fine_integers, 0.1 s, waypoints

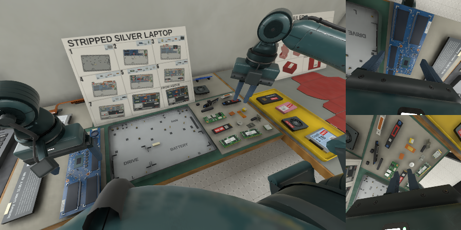R 369 -369 113, 0 1 -100, -68 -73 -1, 22. L 348 159 49, 0 0 -100, -2 100 0, 97. Base. Head -20 46. Camera 105 -27 403, 66 -24 -72, -34 -94 0
36937,-36864,11271,-29122,11487,15,2202,34768,15890,4948,-264,31408,-33,9709,0,0,0,-3464,8003

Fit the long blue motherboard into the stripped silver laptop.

37006,-36677,11121,-29270,11105,17,2202,34820,15870,4553,-253,31405,-31,9709,-4,3,-2,-3469,7956
